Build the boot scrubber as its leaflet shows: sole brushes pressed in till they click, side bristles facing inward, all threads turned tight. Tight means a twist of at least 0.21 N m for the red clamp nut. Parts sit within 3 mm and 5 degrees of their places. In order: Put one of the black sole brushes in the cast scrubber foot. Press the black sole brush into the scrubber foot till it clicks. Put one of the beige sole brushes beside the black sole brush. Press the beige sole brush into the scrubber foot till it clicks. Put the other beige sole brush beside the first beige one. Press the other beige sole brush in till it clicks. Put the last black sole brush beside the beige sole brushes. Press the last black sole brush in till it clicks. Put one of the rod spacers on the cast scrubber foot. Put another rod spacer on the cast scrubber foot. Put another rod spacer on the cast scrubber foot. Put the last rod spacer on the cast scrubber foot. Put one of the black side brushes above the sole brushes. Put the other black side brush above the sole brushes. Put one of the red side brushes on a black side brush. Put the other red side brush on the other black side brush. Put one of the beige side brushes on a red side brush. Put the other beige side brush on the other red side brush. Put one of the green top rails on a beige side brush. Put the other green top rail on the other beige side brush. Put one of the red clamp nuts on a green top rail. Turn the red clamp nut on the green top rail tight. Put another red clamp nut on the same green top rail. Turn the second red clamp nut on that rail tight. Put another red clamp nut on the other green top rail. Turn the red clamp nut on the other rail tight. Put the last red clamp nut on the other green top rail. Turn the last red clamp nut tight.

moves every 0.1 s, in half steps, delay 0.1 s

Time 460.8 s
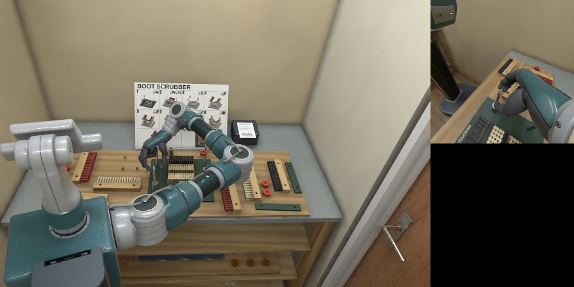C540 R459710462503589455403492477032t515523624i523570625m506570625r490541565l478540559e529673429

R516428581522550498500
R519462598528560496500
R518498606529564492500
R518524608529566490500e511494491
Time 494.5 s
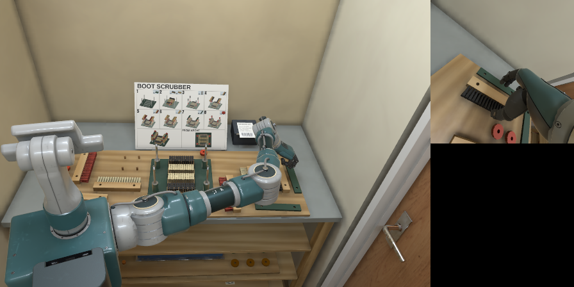C540 R585729490500600500600500507068t515505625i523588626m506588626r490540566l478540559e546670406

R498536498
R498538498
R498534498
R500528496
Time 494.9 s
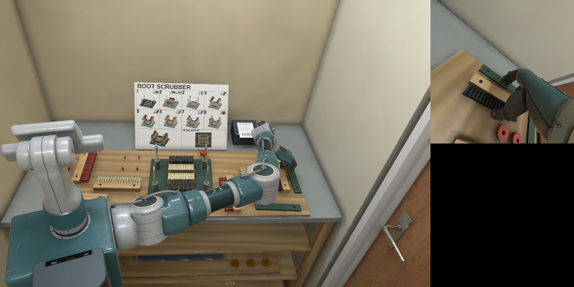C540 R585736491500600500600500507068t515505625i523588626m506588626r490540566l478540559e545671407

R498520496
R498514496
hold
R498500498
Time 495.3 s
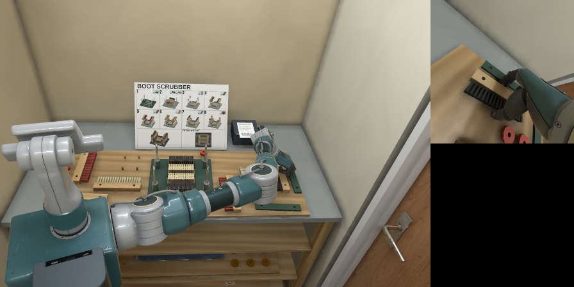C540 R585741490500600500600500507068t515505625i523588626m506588626r490540566l478540559e545672408

hold
Rt500505500i500497500m500495500
Ri500492500
Rt500505500m500495500
Rt500504500i500498500m500495500
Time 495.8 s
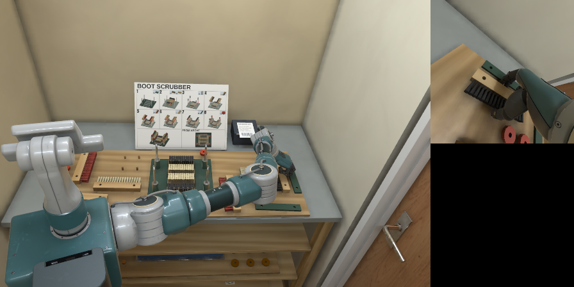C540 R585741490500600500600500507061t515508625i523585626m506585626r490540566l478540559e545672408

Rt500500499m500499500
Rt501518498i500492499m500492498r500500499l500500499
Rt502536493i499482497m500484496r500500497l500500498
Rt504547486i498475495m500477493l501500497
R498492498t504543488i498478496m499479494r500500497
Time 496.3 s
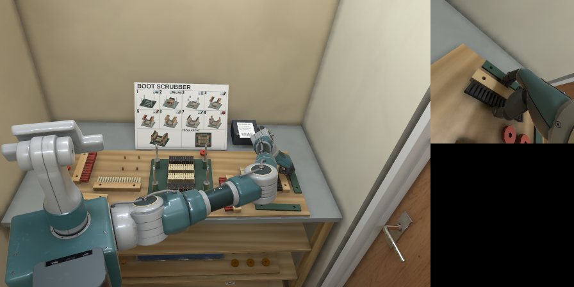C540 R585742491500600500600500507054t515512624i524581626m506582625r490540564l478540558e545672408

R498486498t504540489i498478496r500500497l501501498
R498476496t503534492i499481497m499482496r500500497l500500498
R498468496t502526495i499485498m500486497r500500497l500500498
R498464496t501519497i500489498m500490498r500500497l500500498
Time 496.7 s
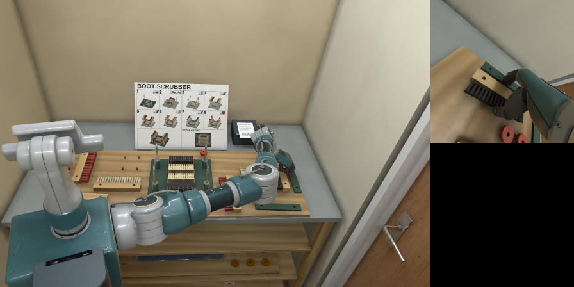C540 R585739491500600500600500507054t515512624i523581626m506581625r490540561l479540555e545672407

R498464498t501514498i500492499m500492499l500501498
R498472498t500511499i500494499m500494499r500501498l500501498
R500484496t500509500i499495500m500495500l500501498
Rt501512499i499494500m500494499r500501499
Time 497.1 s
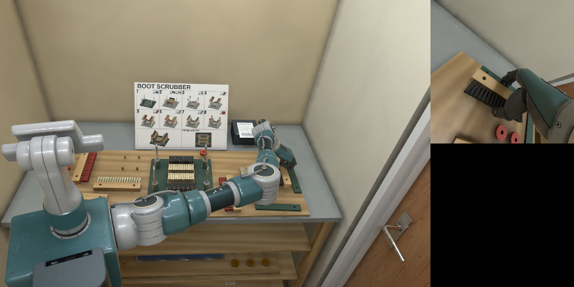C540 R585733491500600500600500507055t515511624i524581625m506581625r490540558l478541552e545671406

Rt501519498i499491499m500491498r499502499
Rt502528495i499486498m500487497
Rt502532494i499484498m500485497
Rt502531494r500501499
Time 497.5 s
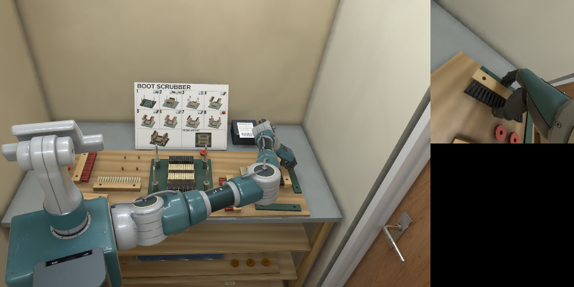C540 R585733490500600500600500507054t515511624i523580625m506581625r490542557l478541551e545671406

Rt502529495i499486498m500486497
R496496496t502526495i499487498m499488497
Rt502523497i499489499m499489498
Rt501520497i499490499m499490498
Rt501518498i499491499m500491498
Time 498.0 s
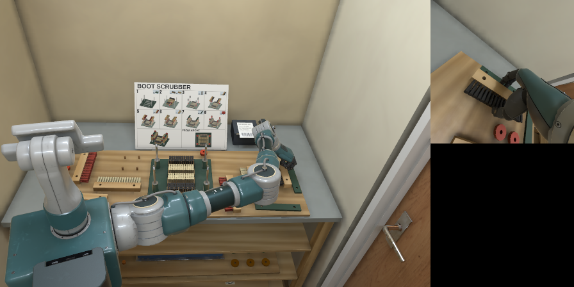C540 R585733490500600500600500507054t515511624i524580625m506581626r490543556l478541551e546670406

Rt501517498m500492498
R496494496t501516498i500492499
R482476495t501519498i499491499
R464454493t501521497i499490499m500490498
R436438491t501523497i499489499m500489498
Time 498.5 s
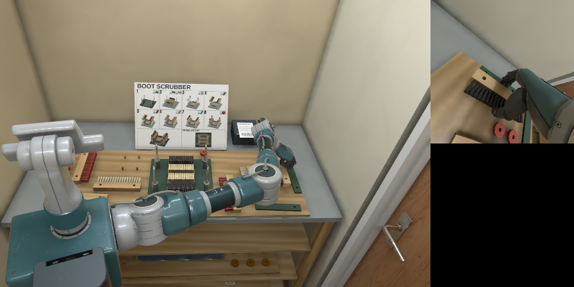C540 R583730490500600500600500507055t515511624i523581625m506581625r490543556l478541551e546670405

R413434486i499488499
R397436485498500500500
R393442484
R391448486498500502500
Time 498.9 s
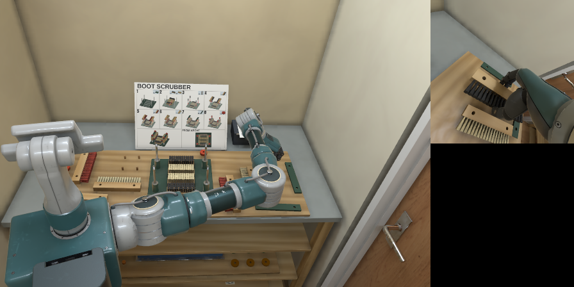C540 R566717488501600500600499507055t515511624i523581626m506581625r490543556l478541551e547668402

R389452486498500502500
R387454486
R391458484496500502500
R419470488t501521497i500489499
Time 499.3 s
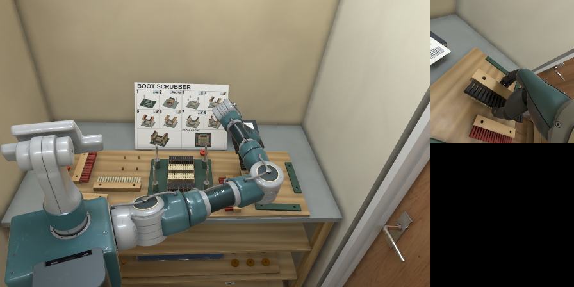C540 R546709486500600499600500507055t515511624i523581626m506581625r490543556l478541551e546668405

R450484492
R470492494
R474492494
R472490494i499490499m499490498
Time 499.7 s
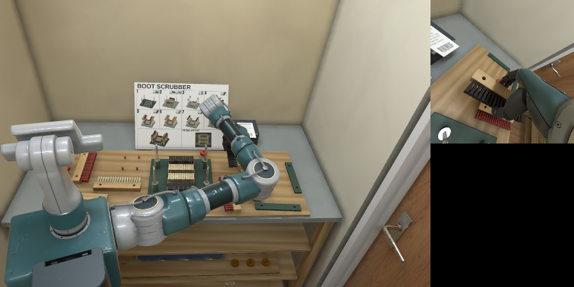C540 R534705484500600498600501507055t515511624i524581626m507581626r490543556l478541551e544669409

R472490496500498500500t501520498
R474490496
R474490494
R474490494t502522497i499489499
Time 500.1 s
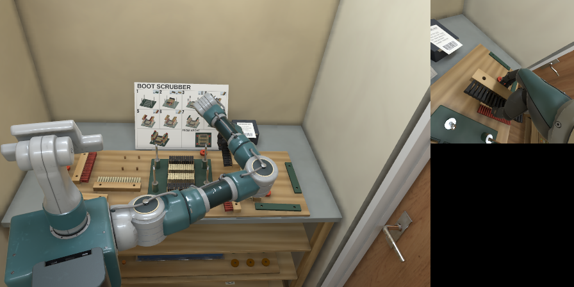C540 R529703484500600498600501508055t515511624i524581626m506581625r490543556l478541551e543669411

R462488493t502524496m500489497
R443484490498500500500i499488498e485454519
R427480489e478434522
R423484486e474436524
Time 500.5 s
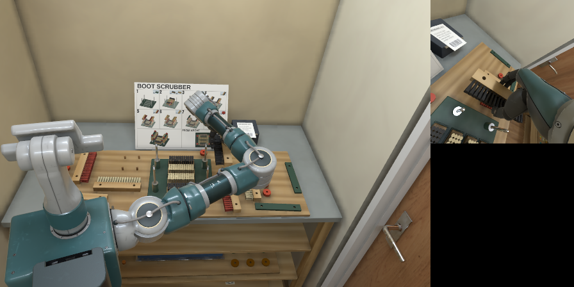C540 R519701483499600497600501508054t516511624i524581625m506581625r490543556l478541551e541662413

R425492487
R437506487t501522497i499489499
R456516493498500502500
R478514494
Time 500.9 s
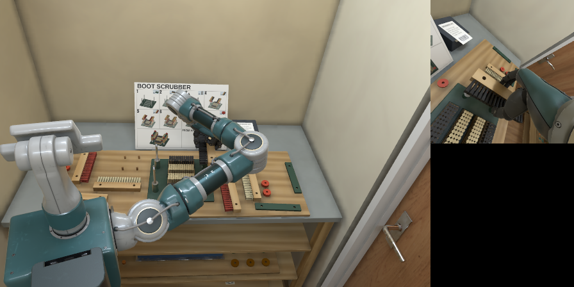C540 R505701481500600497600501508054t516511624i524581625m506581625r490543556l478541551e536652419

R492506495
R498500496500500500500
hold
R498498498
hold
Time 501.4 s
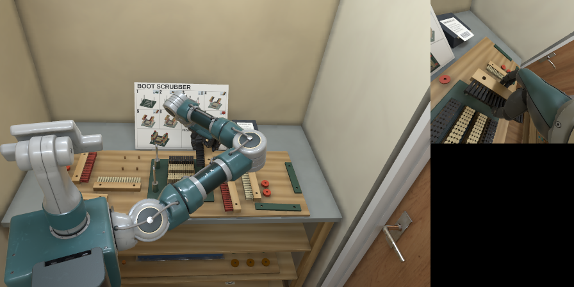C540 R504703481499600496600501508054t516511624i524581625m506581625r490543556l478541551e535652420

hold
R498502498
R496510498
R496516498502500498500
R496516496
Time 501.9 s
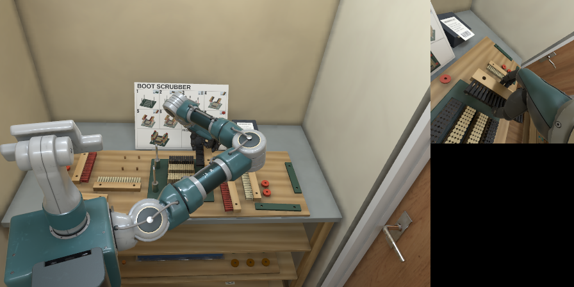C540 R504704481499600496600501508054t516511624i524581625m506581625r490543556l478541551e535652420

R498516496
R498518496
R500530498
R500546498
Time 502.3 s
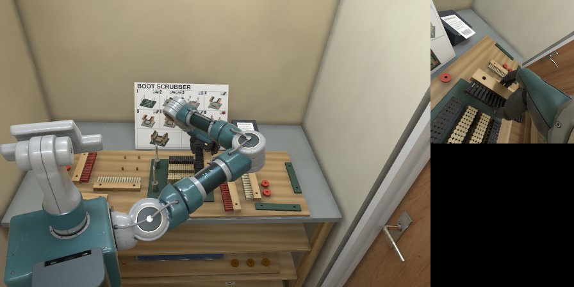C540 R503709481500600497600501508054t516511624i524581625m506581625r490543556l478541551e535653421

R500542498
R498520496
hold
hold
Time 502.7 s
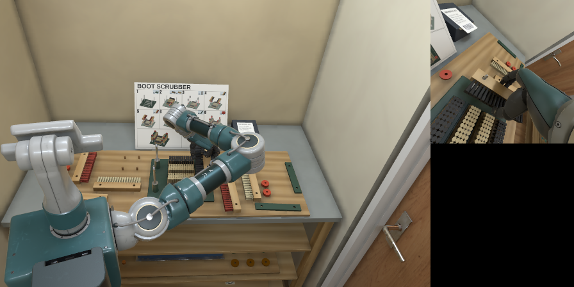C540 R504715481500600497600501508054t516511624i524581625m506581625r490543556l478541551e534655421

hold
R500522498e496498504
R500548498
R498560498
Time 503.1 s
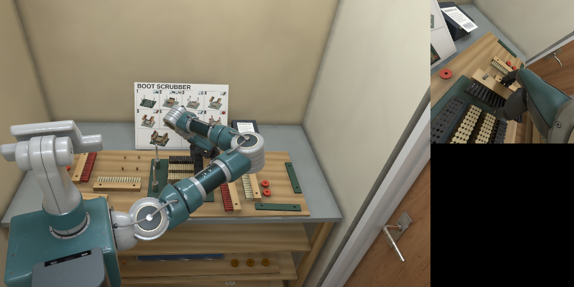C540 R504718481500600497600501508054t516511624i524581625m506581625r490543556l478541551e534655421

R498556498e497522508
R498538496e498518506
R498522496e500516504
Re500508502
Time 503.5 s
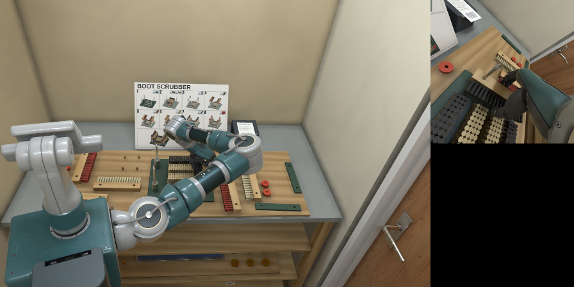C540 R504728481500600496600500508054t516511624i524581625m506581625r490543556l478541551e533658423

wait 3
Rt500517498i499492499m500492498
Rt500506500i500497500m500497500
Rt500499500i500501500m500501500
Rt500499500i500501500m500501500
Rt500498500i500502500m500502500
Rt500498500i500502500m500502500
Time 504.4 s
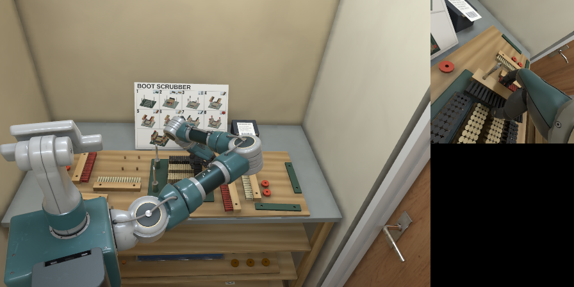C540 R503729481500600497600501508058t515509624i524582625m506582625r490543556l478541551e533659423

Rt500496500i500504500m500504500
Rt500498500i500503500m500503500r500499501l500499501
R500494498r500498504l501498503
R500468498t500501500r500499504l501498505
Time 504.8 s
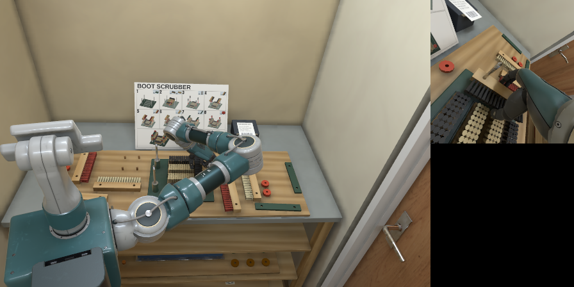C540 R503729481500600497600501508065t515506624i524586625m506586625r490542557l478541552e533659423

R492440497500498500500t500499500i500502500m500502500r500499507l500499503
R462424497500488500500l500500502
R426428499500474500500r500499505l500500502e474466520
R396450500500462500500r500500502
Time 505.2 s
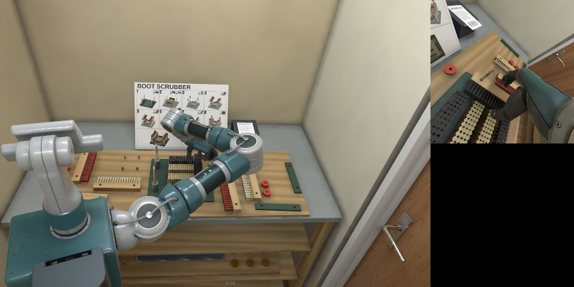C540 R499717481500600497599501513067t515506624i524588625m506588625r490540564l478539556e534657423

R380472497500456500500
R374492489500454500500r500500501l500500502
R373500483502452500500e443476542
R375506477502452502500e439476540
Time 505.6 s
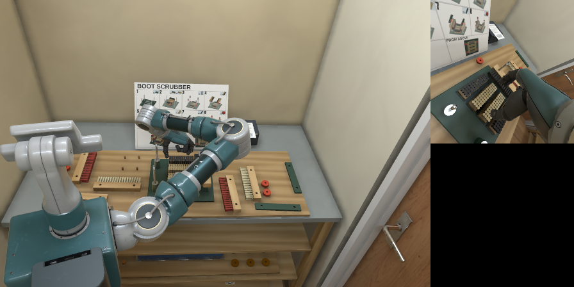C540 R475712480501600497591500543067t515505624i524588625m506588625r490540566l478539558e524650431

R376510473502454502500l501500501e439480538
R378514467500454502500e433486537
R378516461500454502500e431490535
R381516455502454502500e427492533
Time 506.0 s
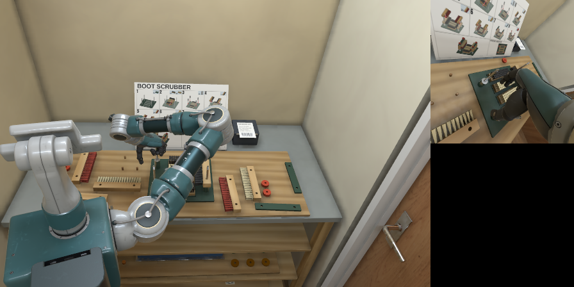C540 R453715476501600498575500567068t515505624i524588625m506588625r490540566l479539559e510646439

R383518449502456502500e426496531
R386520446500456502500e422498528
R388522442500458502500e418502526
R392524438500458502500e416504522
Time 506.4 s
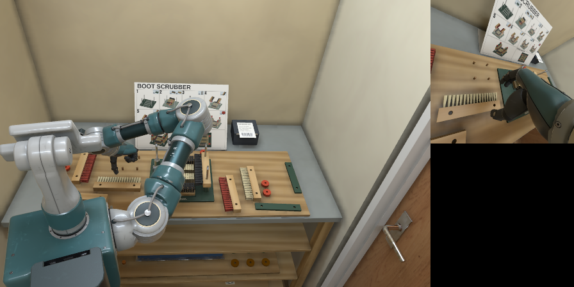C540 R426719466501600499547500588068t515505624i524588625m506588625r490540566l479539559e494644446

R394524436500458502500e414510518
R395526432500458502500e411510514
R399528431500460502500e411516510
R412526436500466502500e419514504
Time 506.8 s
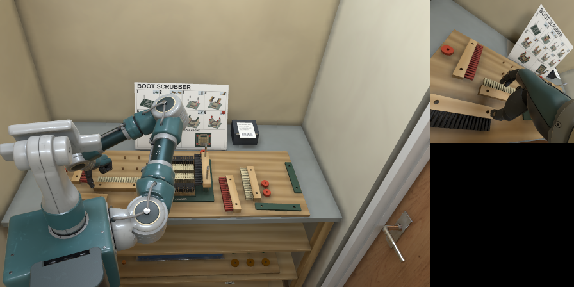C540 R405724453501600499519500598068t515505624i524588625m506588625r490540566l479539559e476645450

R432524445500474502500
R453520460500482502500
R468518474500488502500
R483510485500494500500
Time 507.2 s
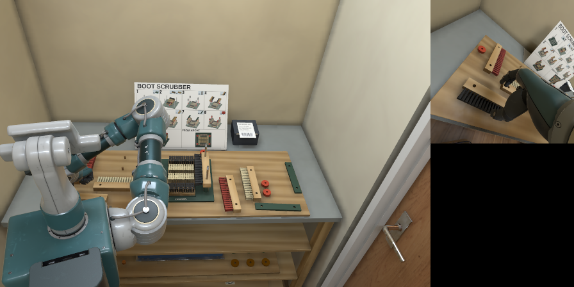C540 R392729443500600500502500600068t515505624i524588625m506588625r490540566l479539559e461648450

hold
hold
hold
hold
hold
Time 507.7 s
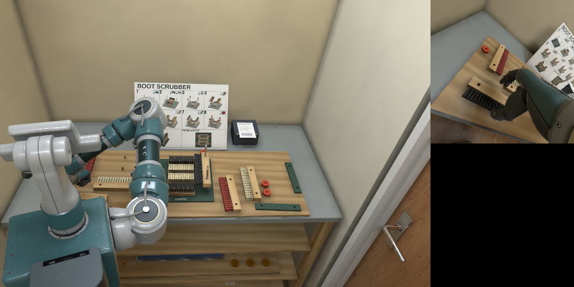C540 R391730442500600499500501600068t515505624i524588625m506588625r490540566l479539559e459650450

R500500500
hold
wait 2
R500512496
R502526496500498500500
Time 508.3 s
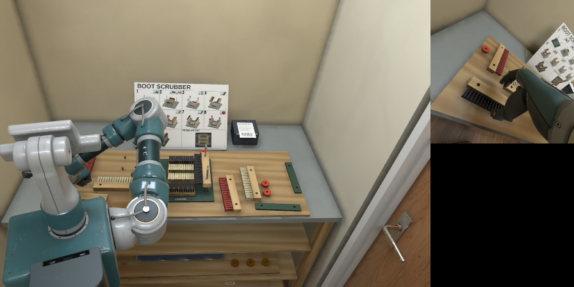C540 R391730443500600499500501600068t515505624i524588625m506588625r490540566l479539559e459650450

R502536496
R500536498e494522504
R500536498e490518501
R500530498
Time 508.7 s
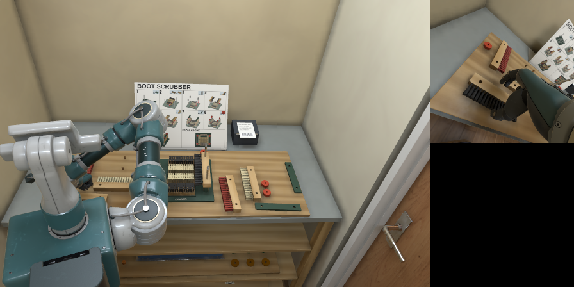C540 R391736442500600499499501600068t515505624i524588625m506588625r490540566l479539559e458654451

R500522496
R498514498
hold
R498502498
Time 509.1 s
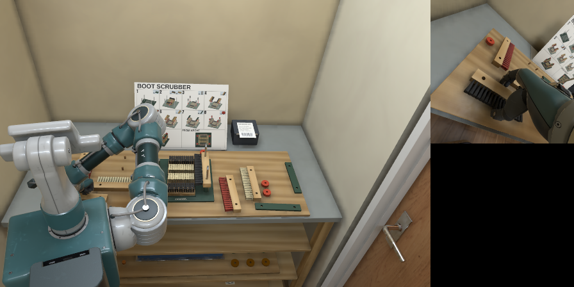C540 R391741442500600499499501600068t515505624i524588625m506588625r490540566l479539559e457656451

hold
Rt500505500i500495500m500495500
hold
Ri500495500m500495500
Rt500504500i500495500m500495500
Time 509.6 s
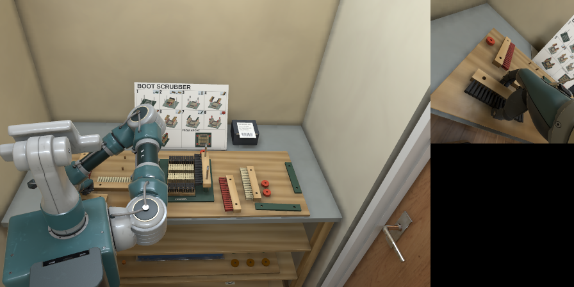C540 R391742442500600499499501600061t515509624i524584625m506584625r490540566l479539559e457657451

Rt499504500
Rt500508500r500500499
Rt501527496i499488499m500489498r500500497l500500498
Rt504544488i498480497m499480495
R500494498t504547485i498477495m499478493r500500497l501500497
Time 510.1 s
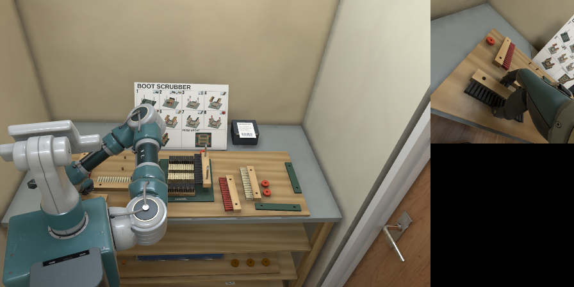C540 R391742442500600499499501600055t515512625i524582625m507582625r490540565l479539558e457657451

R500488498t504544486i498476495m499477493r500500497
R498478498t503537490i499479497m500480495r500500497l501501498
R498470498t502530493i499483498m500484496r500500497l500500498
R498466498t501522496i499488498m500488497r500500497l500500498
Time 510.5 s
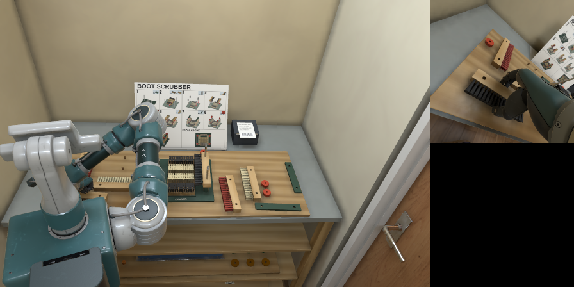C540 R391740442500600499499501600053t515513625i524581625m506582625r490540562l479539556e457655451

R500466498t501516498i499491499m499491498l500500498
R500472498t501512499i499493500m499493499r500501497l500501498
Rt501509499i500495500m500495499l500501498
R498496496
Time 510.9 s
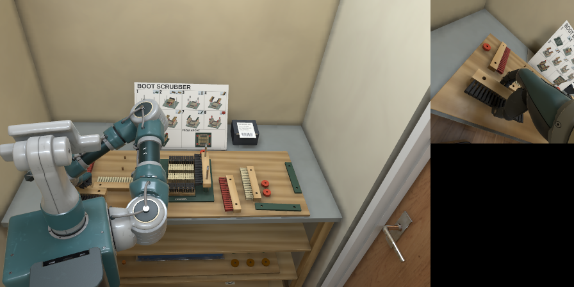C540 R391733442500600499499501600055t515511624i523581626m506581625r490540558l479540553e459652451

Rt501515499i500493499m500493499r499502499l500501499
Rt501523497i499489499m500489498l500501500
R502496500500498500500t502532494i499484498m499485497
R516480507500488500500e534478498
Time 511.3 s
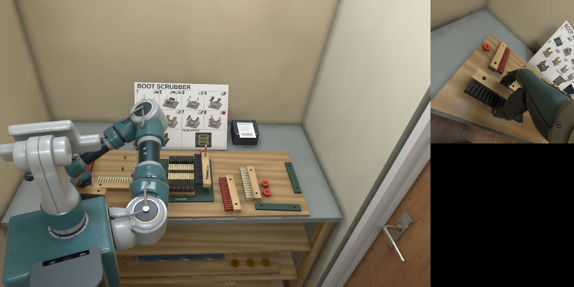C540 R391733442500600499499501600055t516511624i524581625m506581625r490542557l478541552e459652451

R535460517502476500500t502530494i499485498r500501499l500500499e572462497
R560442526502460500500t501528495i499486498m500487497e627456491
R580436534500448500500t501526495i499487498m500488497e668462476
R589434541500440500500t501523497i499489499m500489498e692474456
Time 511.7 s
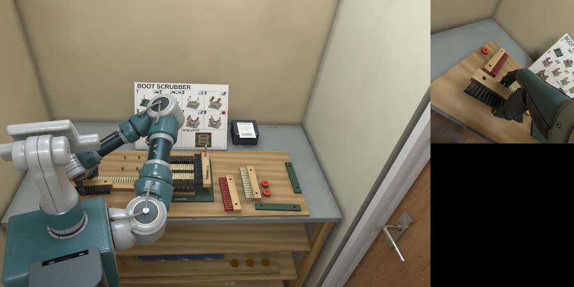C540 R400725447500600500479500598054t515512624i524581625m506581625r490543556l478541551e473646450

R589436541500438500500t501520497i499490499m500490498e691490436
R587440540500438498500t501518498i499491499m500491498e678506423
R585442540500440498500t501516498i499492499m500492498
R583448540500442500500
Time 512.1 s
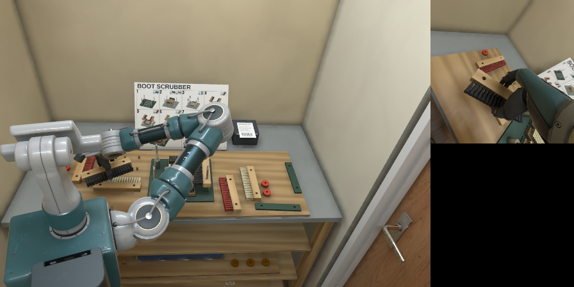C540 R419712455500600500440500580055t515511624i524581625m507581625r490543556l478541551e510643438

R579452538500444500500t501519498i499491499m499491498
R579456538502444500500t501522497i499489499m499490498
R577460538502442500500t501524497i499488499m500489498
R581464538502442500500t502525496m500488497
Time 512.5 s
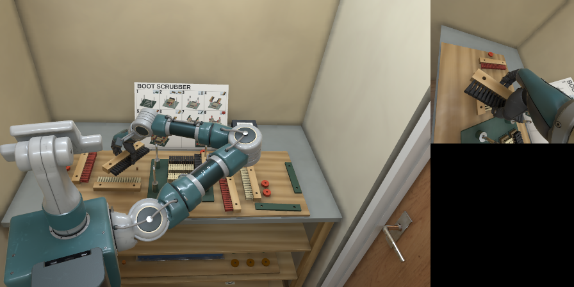C540 R435703464499600501414499551055t515511624i523581625m506581625r490543556l478541551e531650423

R589468541500436498500
R593476541500434498500t501524496
R582494536500440500500m500489498
R562514527500454500500
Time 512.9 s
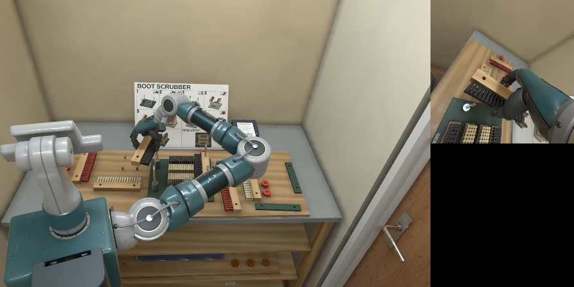C540 R454697472499600501401499511054t515511624i524581626m506581625r490543556l478541551e537657418

R537528515500472500500
R516528505502486498500t501523497i499489499
R504518500
R500506498
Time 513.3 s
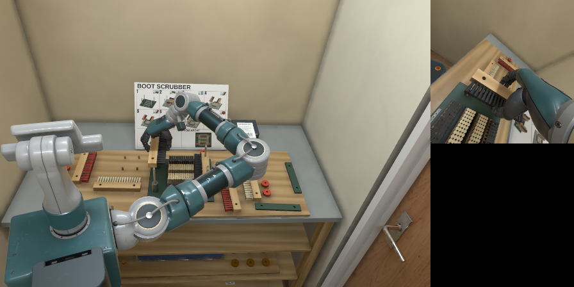C540 R461702476498600501400498493054t515512624i524581626m507581625r490543556l478541551e537659418

Rt502522497
hold
hold
R498502496
R498508496
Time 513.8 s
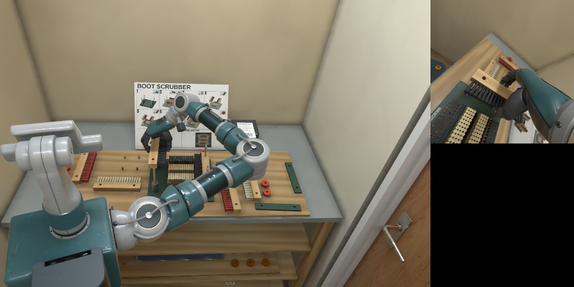C540 R461703476499600501400499493055t516511624i524581626m507581625r490543556l478541551e537659418

R500514496
R500516496
R498518496
R498518498
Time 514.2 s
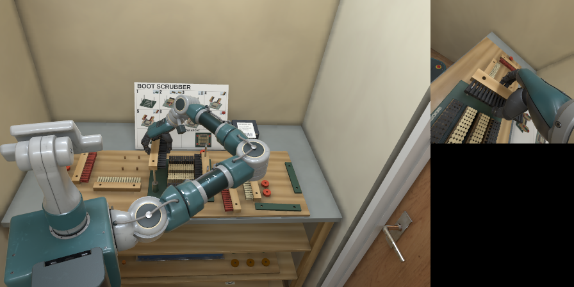C540 R461705476499600501400499493055t516511624i524581626m507581625r490543556l478541551e538659418

R498528498
R500544498
R500542496
R500524496
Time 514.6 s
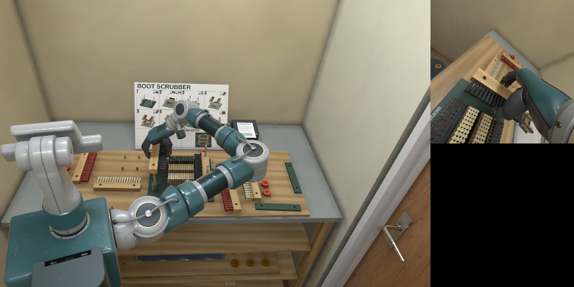C540 R461711476499600502400499493055t516511624i523581626m507581625r490543556l478541551e538661418

hold
hold
R498496496510500499500t501523497m499489498
R498482494520500497500
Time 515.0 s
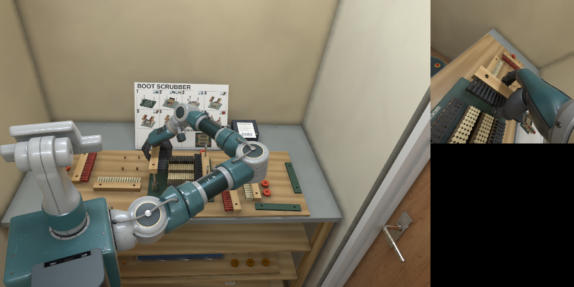C540 R461713476499600502400499493054t516511624i523581626m507581625r490543556l478541551e538661418

R498480496518500499500
R498486498
R496504498
R496524496
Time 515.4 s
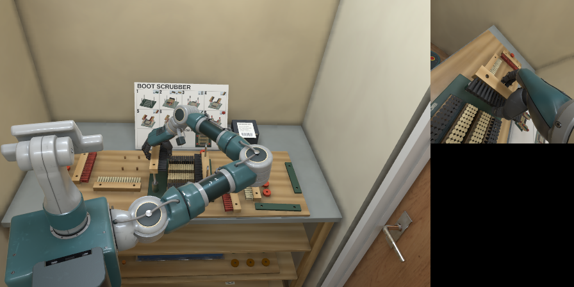C540 R461712476499599511400500493055t516512625i524581626m506581626r490543556l478541551e540662416

R498540496t499522497
R500548498
R500548498e498500502
R500546498t500523496
